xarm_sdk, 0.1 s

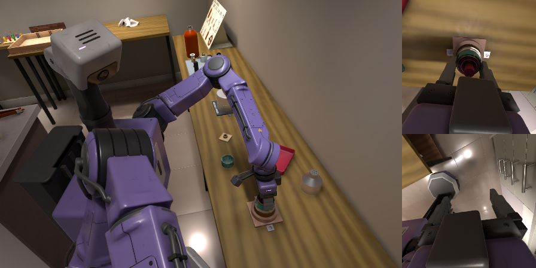R 329 -491 290, 0 0 -100, 0 -100 0, 94. L 450 68 84, 9 1 -100, 11 -99 0, 55. Base. Camera 337 -438 800, -11 76 -65, 99 6 -9
right.set_servo_cartesian([328.8, -491.2, 289.8, 180.0, 0.0, 0.0])
right.set_gripper_position(850)
left.set_servo_cartesian([450.2, 67.8, 83.8, 179.9, -5.1, 6.4])
left.set_gripper_position(498)
base.move(0.0, 0.0, 0.0)

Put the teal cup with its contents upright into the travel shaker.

right.set_servo_cartesian([328.3, -491.3, 289.9, 180.0, 0.0, 0.0])
left.set_servo_cartesian([449.3, 67.9, 75.2, 179.9, -5.3, 6.4])
left.set_gripper_position(616)
